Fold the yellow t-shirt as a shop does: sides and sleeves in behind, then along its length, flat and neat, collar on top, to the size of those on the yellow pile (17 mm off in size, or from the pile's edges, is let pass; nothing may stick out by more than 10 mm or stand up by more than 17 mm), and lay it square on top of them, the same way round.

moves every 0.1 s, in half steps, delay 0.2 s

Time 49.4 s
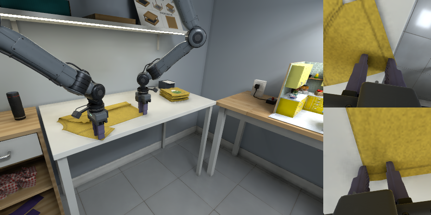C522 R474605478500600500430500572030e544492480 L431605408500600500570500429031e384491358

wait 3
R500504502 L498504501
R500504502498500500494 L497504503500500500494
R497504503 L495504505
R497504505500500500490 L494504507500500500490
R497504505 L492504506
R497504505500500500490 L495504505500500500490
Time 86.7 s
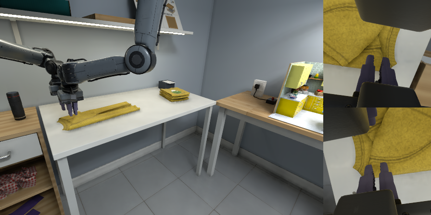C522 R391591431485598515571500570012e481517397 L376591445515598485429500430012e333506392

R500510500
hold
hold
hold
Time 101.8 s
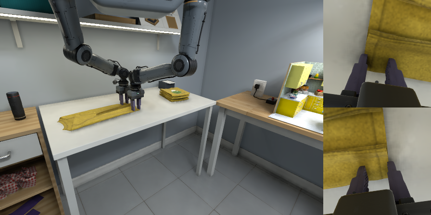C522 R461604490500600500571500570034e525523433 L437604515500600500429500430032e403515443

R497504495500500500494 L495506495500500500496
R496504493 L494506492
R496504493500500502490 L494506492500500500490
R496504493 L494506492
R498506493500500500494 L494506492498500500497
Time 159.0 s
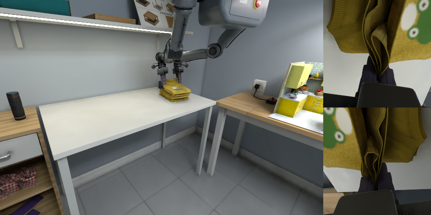C522 R541579585516595471453533582009e593508541 L508579566516595472547468418008e518510498

R502502499500500500500
hold
R500498500
hold
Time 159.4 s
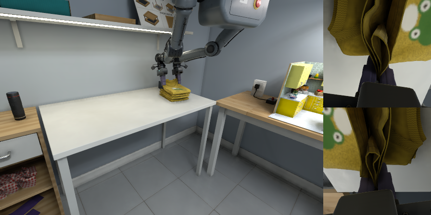C522 R541580586517594470453534582009e589506543 L508580567517594470547466418008e519507502

hold
hold
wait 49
R499506506497498497500e481484510 L495506503498498500500
R495514511495498497500e471472518 L492512508497498497500
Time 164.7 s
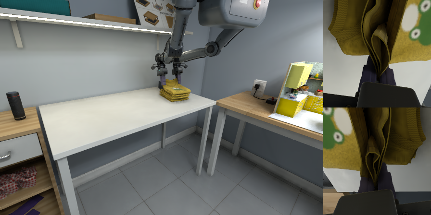C522 R541580586517594470453534582009e589506543 L508580567517594470547466418008e519507502

R493514513497500497500e471470518 L493514513495500497500
R496516509497500497500 L495514511
R496516507498500500500 L497514505498500500500
R497512505500500500510 L499512504500500500510
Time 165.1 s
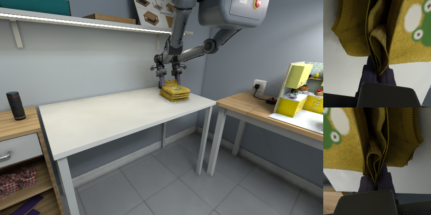C522 R540582588519593468454537580009e584501546 L506582569518593468547463420008e519504506

R498506501500500500508 L499506504500500500508
R498500501500500500517 L498502501500500500517
R499500504 L497500503
R499500504500500500521 L499500504500500500525
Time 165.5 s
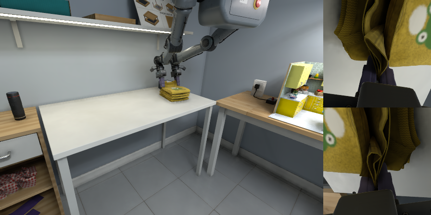C522 R539585589519592467454538580009e582497548 L506585570519593467547462420008e518501509

R497500503 L499500504
R497500503 L498500501
L498500501
hold
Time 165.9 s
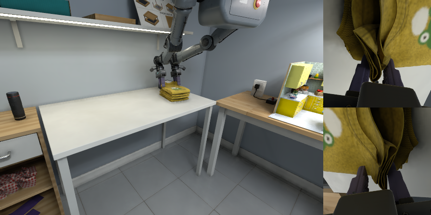C522 R539585590519592467454538580033e581496549 L506585570519593467546463420034e518500510

hold
hold
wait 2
L500500498
Le501496504
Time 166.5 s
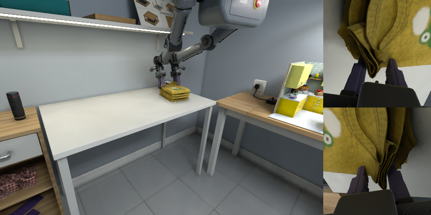C522 R539585590519593467454538580033e581496549 L505585571519593468547463420033e518500511

hold
hold
hold
hold
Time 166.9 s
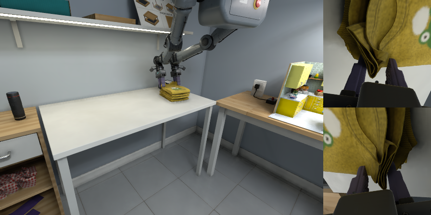C522 R539585590519593467454538580033e581496549 L505585571519593468546463420033e518499511

Re512512495
Re520522493
Re522522493
Re520520494
hold
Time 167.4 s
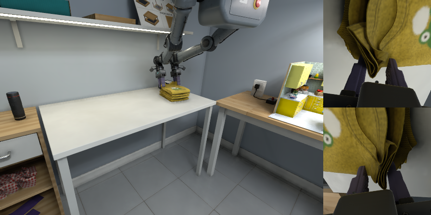C522 R539585590519592467454538580033e583498548 L505585570519593468547463420033e518499511

Re515512497
R498500501 L500500502
R498500508501500502500 L498500508502500500500
R491500512505500505500 L493500513504500501500
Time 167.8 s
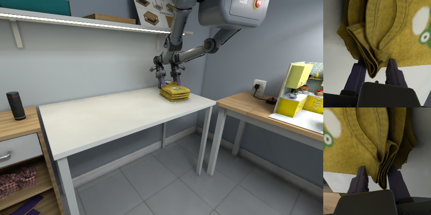C522 R539585590519592467454538580033e587502548 L505585570519593468547463420033e518499511

R490500516511500507500 L490500518509500504500
R489500520515500508500 L489500522515500508500
R489502522514500510500 L489502522516500510500
R486500523514500510500 L487502521516500510500
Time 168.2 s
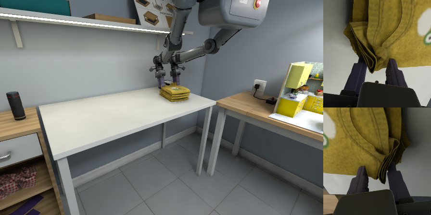C522 R537585592516594471453533582033e588502547 L504585573517594471547466419033e518499512

R486500523517500508500e518514494 L486500523514500510500
R487500521517500508500e518514492 L487500521514500510500
R489500522516500510500 L488498524517502508500
R487498520514500510500 L489496522517500508500
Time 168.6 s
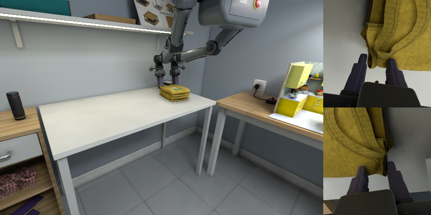C522 R534585598509598484451518585033e591506545 L501585579509598484549481415033e520502508

R490492516513500507500 L490492516513500507500
R493484513509500506500 L493486511509500506500
R497478505507500504500 L497480505507500504500
R500472500509500504500 L500472500507500504500
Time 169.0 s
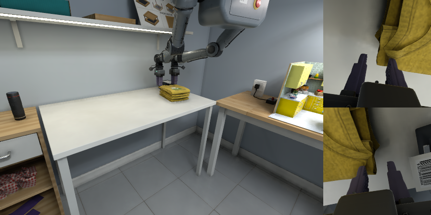C522 R532584602503600495450506586033e593508544 L498584583503600494550493413033e521505505

R504464493509500506500 L504462493509500506500
R510460484509500506500 L510458484511500507500
R514458475509500504500 L514460475509500506500
R517462471509500504500 L518464469507500504500
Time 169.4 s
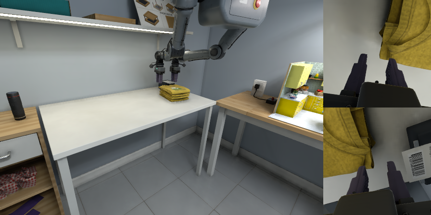C522 R532576601499600501450498586033e600513539 L499576582499600501550501413033e521510497

R515470473505500503500 L517470473505500503500
R514478477503500503500 L513478479503500503500
R505488489 L507488487502500500500
R503498497
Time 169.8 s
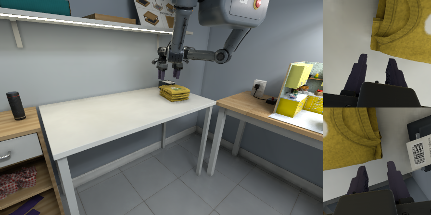C522 R535569595496600507450492586033e608517533 L502569576496600507550508414033e518515488

hold
hold
hold
hold
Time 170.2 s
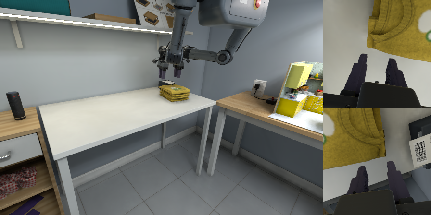C522 R536568594495600508450491586033e609518533 L503568575496600507550509414033e518516487

Le498504491
Le498506483
hold
Le499506485
hold
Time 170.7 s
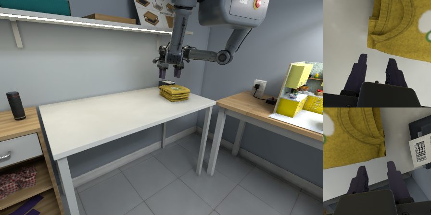C522 R536568594495600508450491586033e608518533 L503568575496600507550508414033e517516485

R500502498 L499502498e501506488
R501510494499500498500 L503510497e503506488
R505518489 L508518492499500498500e506504491
R506524485498500500500 L511524488497500497500
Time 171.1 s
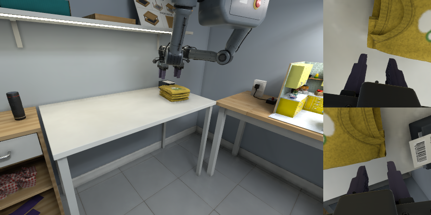C522 R536568594495600508450491586033e608518533 L503568575496600507550508414033e517517483

R506530483496500499500 L512530486
R505534481497500497500 L514534485496500499500
R507536479497500497500 L516536485497500497500
R507536479497500497500 L516536485497500497500
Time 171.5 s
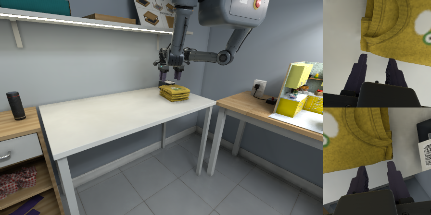C522 R537573591497600505450494586033e609518531 L505573573497600506550506414033e519518481

R507536479495500497500 L514536483497500497500
R507534481 L514532485497500497500
R506530483496502499500 L513530487496500499500
R504526484 L511524490496500499500
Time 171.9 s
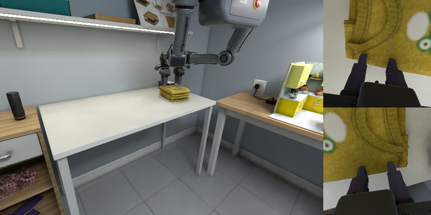C522 R538581587499600502450498587033e609519529 L508581569499600503550503413033e521519479

R503518488499500498500 L506520491
R502510492
L503504497
hold
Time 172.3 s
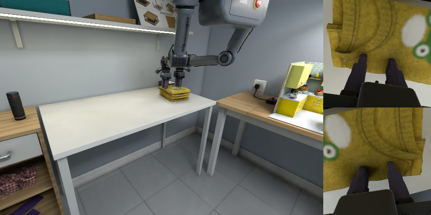C522 R539587583500600500451500587033e609519527 L511587567500600500550500413033e523519479

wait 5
R501500496 L501502496
hold
R502502499
L500502498
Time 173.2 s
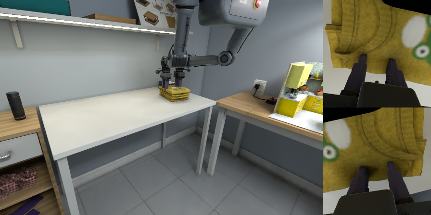C522 R539587583501600500450500587033e609519527 L511587567500600500550500413033e523519479

R500502498
hold
hold
hold
hold
hold
R500500498
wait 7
L500500498
R500500498
R500500500 L500500500
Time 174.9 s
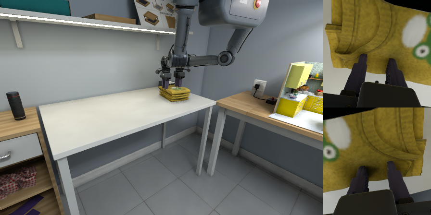C522 R539587583501600500450500587033e609519527 L511587567500600500550500413033e523519479

R500500502 L500500502
R497500503 L499500504
R497500505 L497500505
R496500507 L496500507
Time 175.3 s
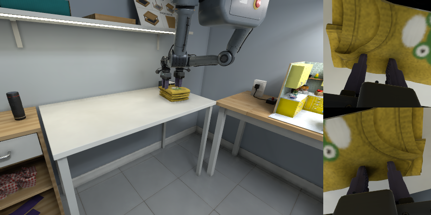C522 R539586583501600500450500587033e609519528 L511587567500600500550500413033e523519479

R496500507 L496500507
L497500505
R500502502
R500502502 L500500502
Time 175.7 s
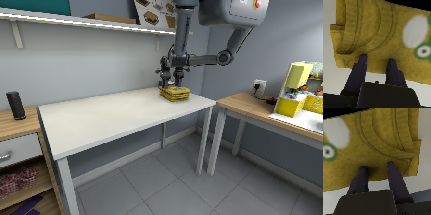C522 R539586585501600500450500587033e608519529 L510587568500600500550500413034e523519480

hold
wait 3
R498500501 L500502502
R497500503 L497502503
R497500505 L496500507
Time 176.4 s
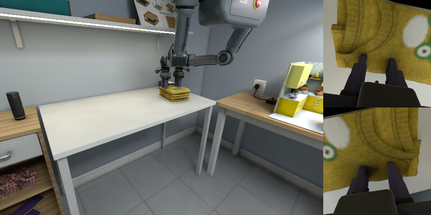C522 R538587585501600500450500587033e608519529 L510586569500600500550500413034e523518481

R496500507 L496500507
R496500507 L496502507
R496502507 L497502505
R497502505 L497500505
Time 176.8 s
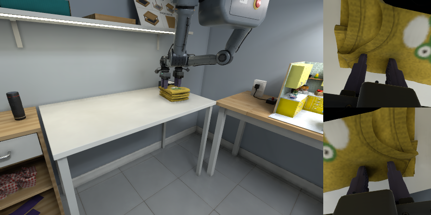C522 R538586586501600500450500587033e607518530 L509587570500600500550500413034e523518482

R497500503 L497500505
R499496504 L497496503
R500490502 L498492500
R500482500 L500482500
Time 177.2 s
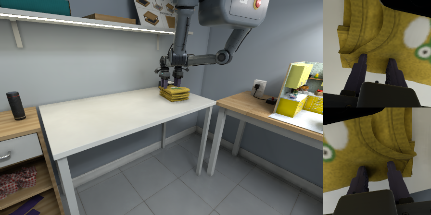C522 R537586587501600500450500587033e606518530 L509586571500600500550500413034e522518483

R500472500 L500472500
R502462500 L500462500
R500454500 L500454500
R500452498 L500452500
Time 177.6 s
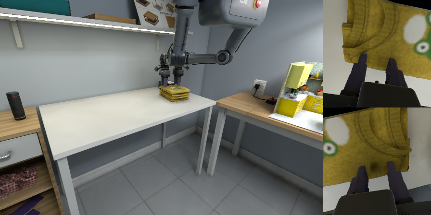C522 R537581587501600500450500587033e607518530 L508581571500600500550500413033e521518482

R498452500 L500452500
R498460500 L500460500
R500470500 L500470500
R502484500 L500484500
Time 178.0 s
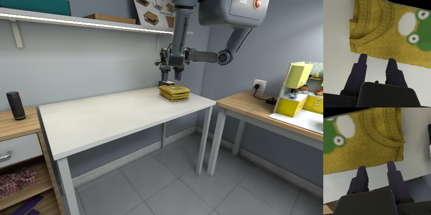C522 R537571587500600500450500587033e608518531 L508571571500600500550500413033e519518481

hold
hold
hold
R506500491505500505503 L502500492505500503503
R513500480514500510500 L506498483513502507500
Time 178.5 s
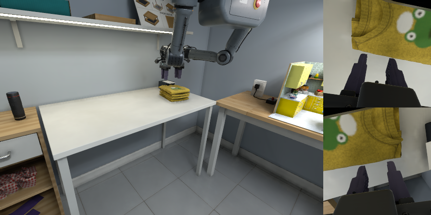C522 R537568587501600500450500587033e608518532 L508568571500600500550500413033e518518482

R522502468520500513500 L514500468520502511500
R523502462525498514500 L519502463525500514500
R525502457529500517500 L525504457529500517500
R526504451531500518500 L530504452531500518500
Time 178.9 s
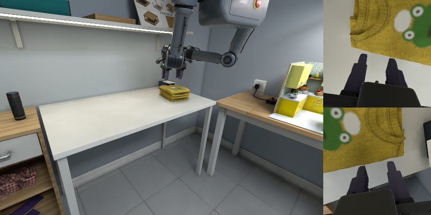C522 R541568582493599512451486586036e623522526 L510567566493599512549514414036e516522468

R527506449531500518500 L531506450531500518500
R527510449529500517500e598470573 L530508452531500516500e407478449
R524514452527498517500e564462585 L529514456527500515500e417474478
R525518455523498514500e527464583 L527518455523500514500e437476504
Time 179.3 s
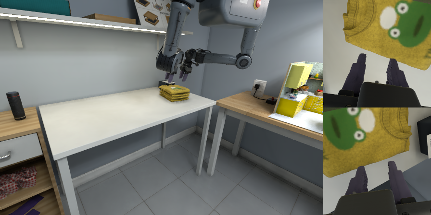C522 R546569571480592535455460580036e647519535 L517569555480592534545540420036e498520451

R527522457523500514500e499476557 L525522457523500514500
R528528453525500514500e483496521 L525528455525500514500
R528534451525500514500 L524532452525500514500
R526536459522500511500e493520459 L523534456521500513500
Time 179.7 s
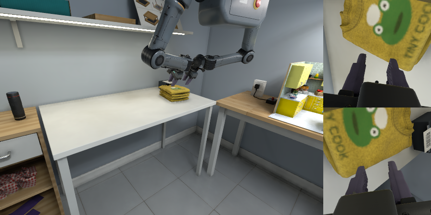C522 R551572563471582550459442571036e650513547 L522572547472582550541557429036e489516453

R520536468518500510500e506522440 L520536468518500512500e540514472
R511534478517502508500e511518439 L515534479514500510500e543514465
R507530487511500507500e507512454 L507530487511500507500e534510469
R500522500505500503500 L500522500e521506480
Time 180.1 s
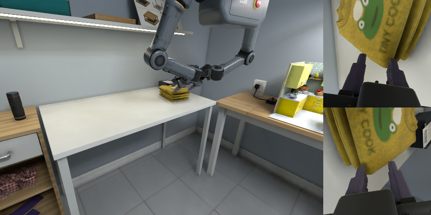C522 R557579554463569563466427559036e649517540 L527579538464569563534572440036e494518449

R498514510 L496516509e511502490
R493506513 L493508513
R491502512 L493502511
R491500510 L493500511
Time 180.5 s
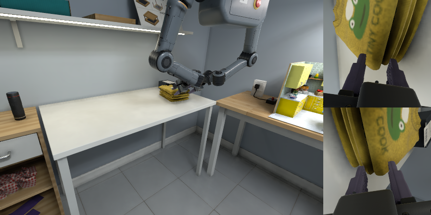C522 R557585553461564567468423555036e649518534 L527585537462565566532576444036e499519445

R494500509498500500493 L494500509500500500493
R496502507 L496502507
R499506506500500500487 L499504506500500500487
R499506504 L497506503
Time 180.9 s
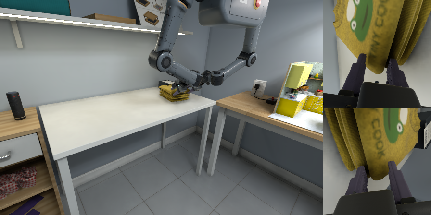C522 R555585556462565566468424556036e649518535 L526585540462565566532576444036e499519446

R498504501500500500487 L497506503500500500492
R497504503 L497506503
R499506506500500500491 L499506506500500500496
R499508504 L497506505
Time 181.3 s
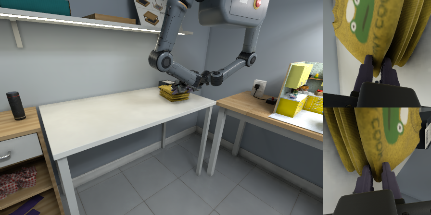C522 R555586556462564566468424556018e648518535 L525586540462565566532576444015e499519446

R497504503500500500497 L497506503500500500495
R498504501
R500504502 L500502502
hold
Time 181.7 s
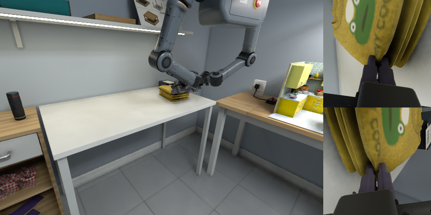C522 R555587557462564566468423556007e648518535 L525587541462565566532576444007e499519447

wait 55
R502500499 L500500498
R503498497 L501498496
R506498493 L504498493
R507500489 L505498489
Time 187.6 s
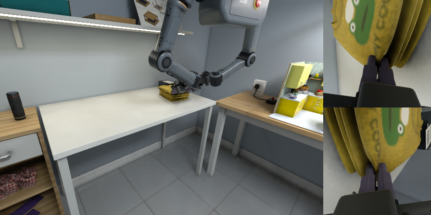C522 R555587557461564566468423556007e648518535 L525587541462564566532576444007e499520447

R508500485 L507500487
R508500485 L507500487
R507502487 L507500487
R507502487 L507500487
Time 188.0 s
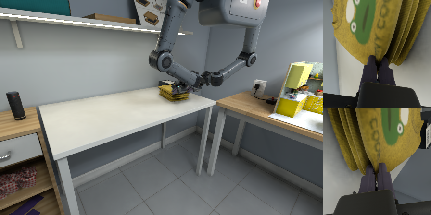C522 R556586555461564566468423556007e649518534 L526587539462564566532576444007e499520445

R507502489 L507502489
R506500491 L504502491
R503500495 L503500495
hold
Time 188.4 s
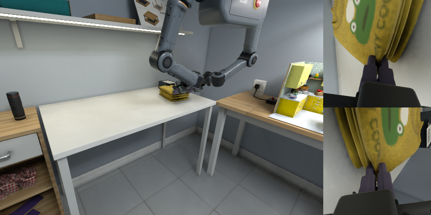C522 R557587553461564566468423556007e649519533 L527587537462565566532576444007e500520444

hold
hold
L500502498
R500502498 L503502495
hold
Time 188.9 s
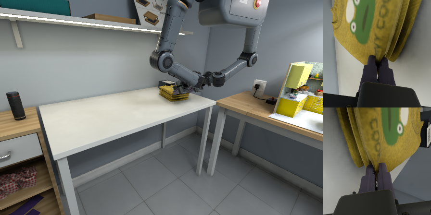C522 R557587552462564566468423556007e649519533 L528587536462564566532576444007e500520444

R503502497 L503502495
hold
R500502498500500500518 L501500496500500500519
L500500498
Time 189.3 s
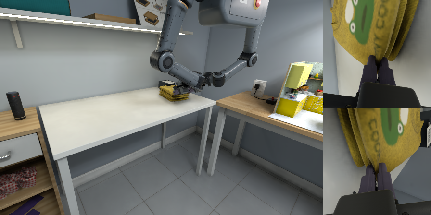C522 R558587552462564566468423556007e650519533 L528587535462564566532576444007e501520444

hold
hold
hold
hold
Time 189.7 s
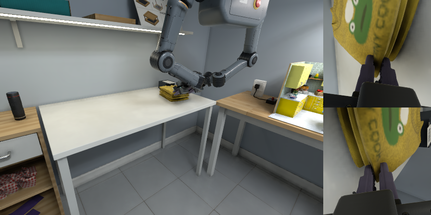C522 R558587552462564566468423556019e649519533 L528587535462564566532576444021e501520443

hold
hold
R503496495500500500504 L505496495500500500504
R505492487500500500508 L511492490500500498508
R509490480e508502483 L515490481
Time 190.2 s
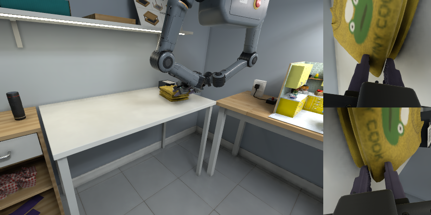C522 R558587552462564566468423556025e649519533 L528587535462564566532576444026e501520443

R512484476e517504471 L514486477e519502472
R511476478498500500500e522502466 L513476480498500500500e526502461
R509468488495500497500e522500468 L509468488496500499500e523500464
R499456504489500493500e519498472 L497456503491498496500e514498477
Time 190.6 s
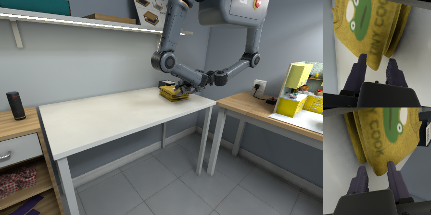C522 R560584547462565566468424556033e652519529 L531584531463565566532576444034e502520440

R490450518484500490500e511500472 L488450518482498490500e502500499
R479456538477500486500e491504486 L479456538475500486500
R469466552471500483500e468508513 L469466554471500485500
R465476561471500483500 L465476561471500483500
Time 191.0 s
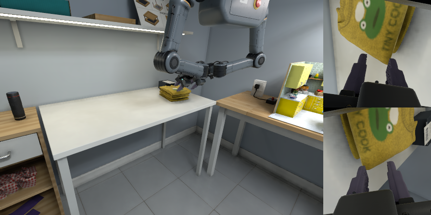C522 R559574549466574559463432564033e656519522 L530574532466574559537568436034e505520435

R465484561469500482500 L467484560469500482500
R466490558467500482500 L468492558467500482500
R468494558469500482500 L468496558469500482500
R470502555469500482500 L467500552469500482500
